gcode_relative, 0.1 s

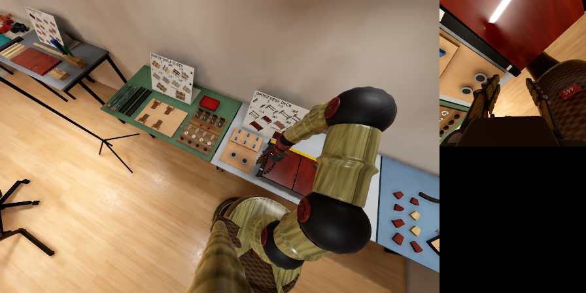R 382 88 148, -35 10 -93, -67 -72 17, 65. Base. Camera 32 219 1053, 36 18 -92, 44 -90 0

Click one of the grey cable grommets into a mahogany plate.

G91 G1 X3.8 Y14.1 Z-6.5 A0.1 B-2.7 C7.1 S64.5
